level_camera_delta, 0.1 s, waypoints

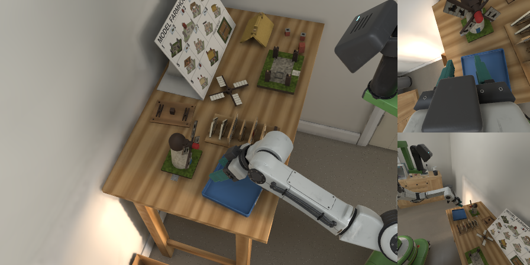R -23 1017 538, -63 76 18, 47 18 86, 50. Camera 1983, -7 83 55, 100 8 0

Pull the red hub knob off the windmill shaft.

R486518564521485504500
